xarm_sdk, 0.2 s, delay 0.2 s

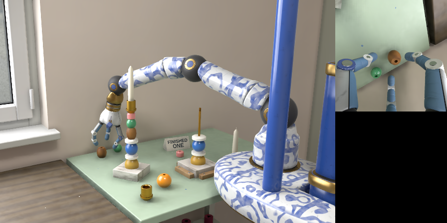R 688 289 72, 22 11 -97, 85 47 25, 69, tips 0 -42 146, 37 21 146, -37 21 146. Base. Camera -719 966 613, 79 -55 -26, -57 -82 1
arm.set_servo_cartesian([687.8, 288.8, 72.1, 165.8, 0.3, 119.2])
arm.set_gripper_position(411)
arm.move_thumb(0.0, -42.4, 146.1)
arm.move_index(36.7, 20.8, 146.1)
arm.move_middle(-36.6, 21.4, 146.1)
base.move(0.0, 0.0, 0.0)

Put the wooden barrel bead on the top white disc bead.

arm.set_servo_cartesian([691.0, 290.1, 44.4, 165.5, 0.4, 119.1])
arm.set_gripper_position(413)
arm.move_thumb(0.0, -42.6, 146.1)
arm.move_index(37.1, 20.9, 146.1)
arm.move_middle(-36.9, 21.6, 146.2)
base.move(-0.1, -0.1, 0.0)
